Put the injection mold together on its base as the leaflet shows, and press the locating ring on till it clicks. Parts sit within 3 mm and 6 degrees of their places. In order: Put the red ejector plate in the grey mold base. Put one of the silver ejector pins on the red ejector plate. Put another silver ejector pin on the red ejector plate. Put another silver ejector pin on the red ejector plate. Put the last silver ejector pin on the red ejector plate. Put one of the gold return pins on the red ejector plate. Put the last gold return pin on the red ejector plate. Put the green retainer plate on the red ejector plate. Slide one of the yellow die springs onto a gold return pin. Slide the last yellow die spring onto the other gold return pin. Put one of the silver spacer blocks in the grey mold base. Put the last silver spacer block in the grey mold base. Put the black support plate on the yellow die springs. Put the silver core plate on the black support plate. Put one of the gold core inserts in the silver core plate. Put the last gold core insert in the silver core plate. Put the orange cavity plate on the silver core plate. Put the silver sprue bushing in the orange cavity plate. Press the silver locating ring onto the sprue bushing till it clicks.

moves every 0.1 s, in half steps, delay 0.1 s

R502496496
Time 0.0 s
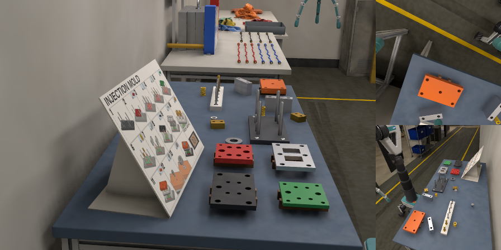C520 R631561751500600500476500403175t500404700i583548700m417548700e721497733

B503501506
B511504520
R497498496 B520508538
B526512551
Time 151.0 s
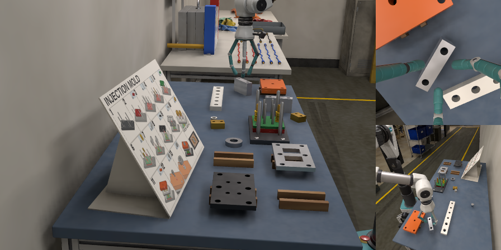C520 R554614736500600500411500455047t500470699i526515699m474515699e636501751

R499538502
R502536501
R504530497
R503518499
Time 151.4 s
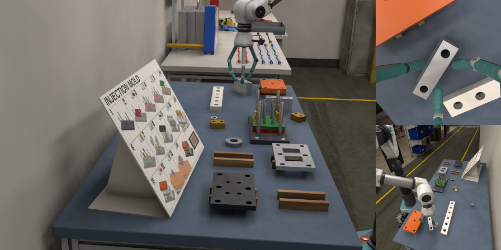C520 R553620736500600500411500455047t500470699i526515699m474515699e633502750

hold
hold
R504498497
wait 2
Rt500504500i497498500m504498500
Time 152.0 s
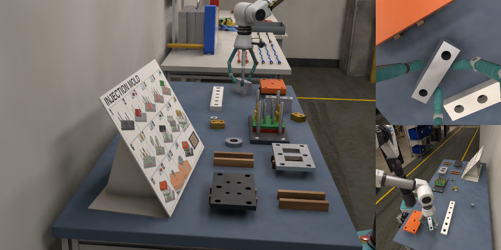C520 R553622736500600500411500455047t500470699i526515699m474515699e633503750

hold
Rt500504500m504498500
Rt500504500i497498500m504498500
Rt500504500m504498500
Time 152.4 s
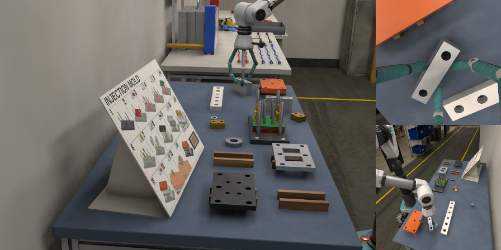C520 R553622736500600500411500455038t500475699i522513699m478513699e633503750

Rt500499500i497498501m504498500
Rt500499500i497498501m504497500
Ri496498500m504497500
Ri495497500m504497500
Ri499500500m504497500
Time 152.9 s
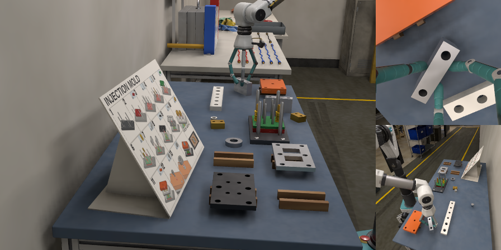C520 R553622736500600500411500455033t500474700i519511700m482511700e633503750

Ri501500500m505496500
Rm505496500
Rm506496499
Rm506495499
Rm502497499
Rt500509497i489494496m511492495
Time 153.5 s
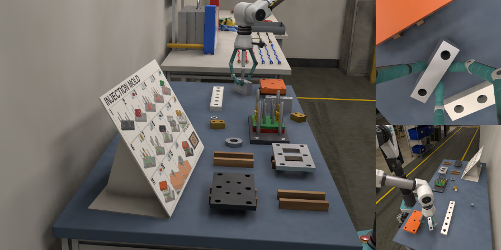C520 R553622736500600500411500455030t500473700i519511700m487509701e633503750

Rt500518495i479488492m520486491
Rt500524492i473484488m527481486
Rt500524492i483485492m521481489
Rt500526492i490485495m515481491
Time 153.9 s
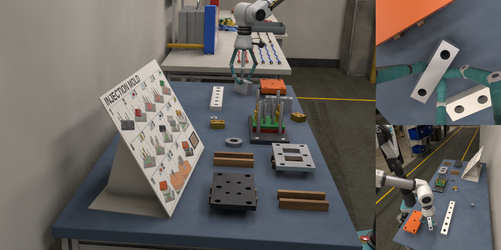C520 R553622736500600500411500455017t500475699i506508696m497508697e633503750

Rt500523493i491485495m514480491
Ri491484495m513479491
Ri491483494m513478491
Ri492483494m512477491
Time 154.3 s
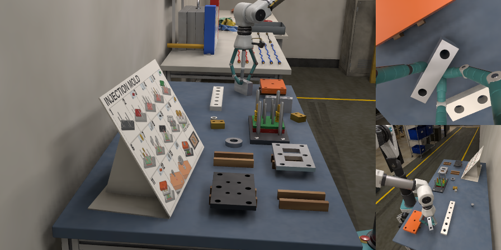C520 R553622736500600500411500455016t500475699i507508696m497508697e633503750

R503494495500498500500
R506488476500494500500t500525492i492483494m510477491
R508480450500486500500i493484495m509477492
R513468419500478500500
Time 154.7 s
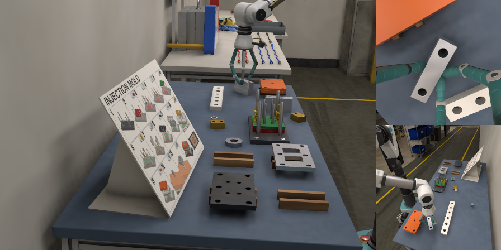C520 R553621733500600500412500452016t500473699i508506696m497506697e633503750

R517458394500472500500i494484495m507477492
R519450377500468500500
R518448370500464500500i495484496m506477492
R517448367500464500500
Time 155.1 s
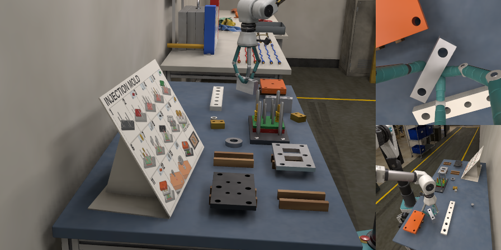C520 R555614714500600500422500438016t500473699i508505697m497506698e632502749

R520450366498464499500e464496486
R519450368498464499500i496484496m506478493e457494482
R520450366498464499500e449494476
R519450368500464500500e443496471
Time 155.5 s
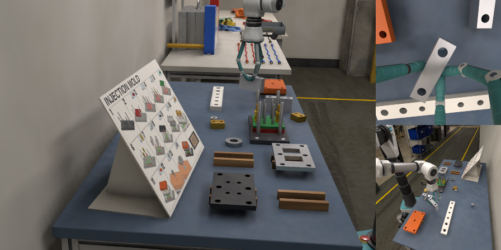C520 R558606692500600500437500423016t500472699i508505697m497505698e625502746

R520450366500464500500e439494466
R519450368500464500500e436492463
R520450366500464500500e431492455
R519450368500464500500e427488449
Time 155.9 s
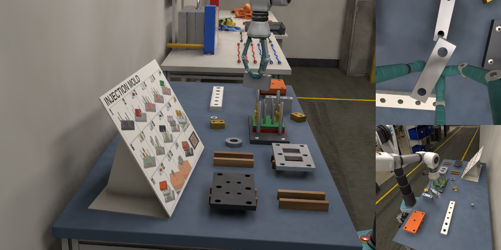C520 R560599669499600500454500411016t500472699i508505697m497505698e613501740

R519450368500464500500
R519450368498464499500
R519452371500464500500
R518458381500468500500
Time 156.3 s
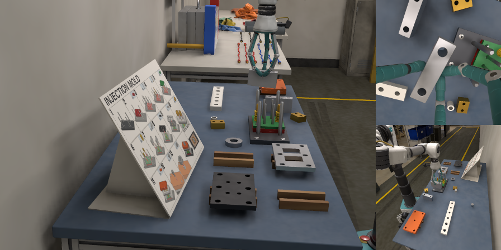C520 R562591647500600500474500403016t500472699i508505697m497505698e599499729

R517464396500472500500t500528491i496483495m505478493
R514476417498478499500e455488448
R512486434498482499500
R508494459500488500500
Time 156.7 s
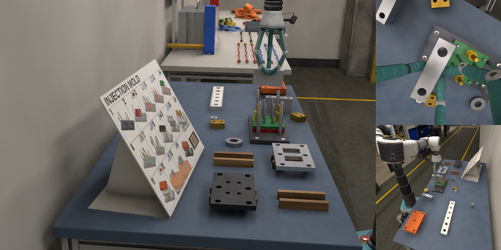C520 R564587632500600500488500401016t500472699i508505697m497505698e590497718

R507496479500494500500
hold
hold
hold
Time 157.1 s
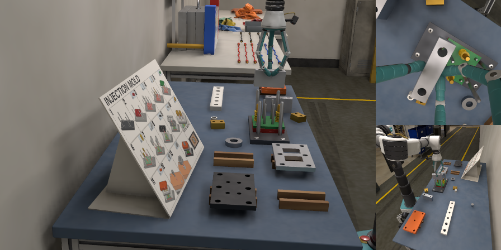C520 R564587629500600500491500400016t500472699i508505697m497505698e588497716

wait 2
R501498498500502500500
R501498498499502497500
R499498497498504495500
R499498497498504495500
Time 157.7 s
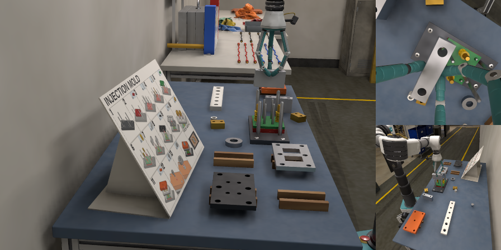C520 R564587629501600499490499400016t500472699i508505697m497505698e588497716

R499498497499504497500
R501500498501504498500
R502498496500504500500m504479494
R501500498500504500500
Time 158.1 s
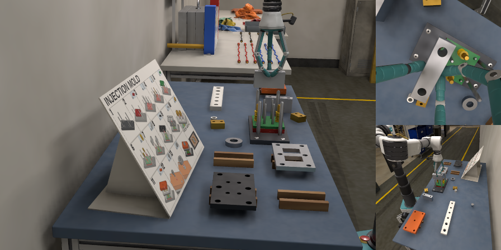C520 R564588629503600498488499401016t500472699i508505697m497505698e588497716

R501502498500504500500
R501504498
R504506497502502501500
R504508497
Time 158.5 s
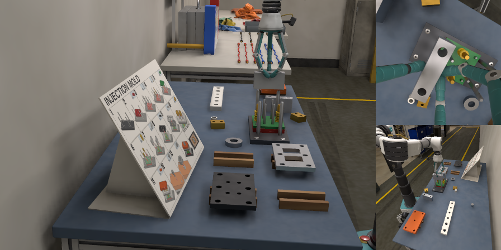C520 R563589629503600498486499401016t500472699i508505697m497505698e588498716

R503508499
R503508499
R503508499
R504508497
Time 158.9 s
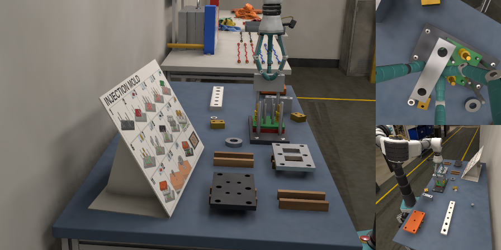C520 R563591629503600499485499401016t500472699i508505697m497505698e588499715

hold
hold
hold
hold
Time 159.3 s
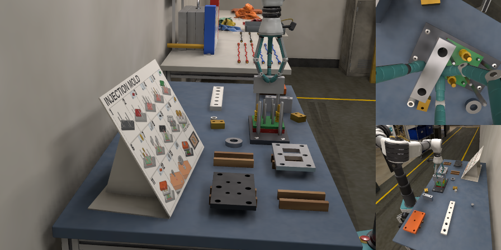C520 R563592629503600499485499401016t500472699i508505697m497505698e588499715

R503518499
R503540499
R503560499
R504568497e499530497
R504574497e497532492
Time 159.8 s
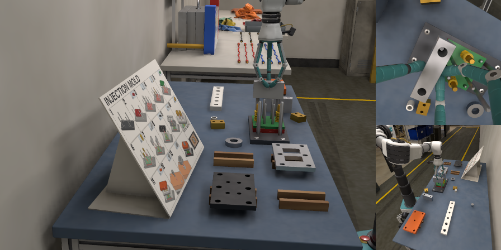C520 R563600629503600499485499401016t500472699i508505697m497505698e587504714

R504574497e497532492
R503564499e499532493
R501552498e500524496
R503538499
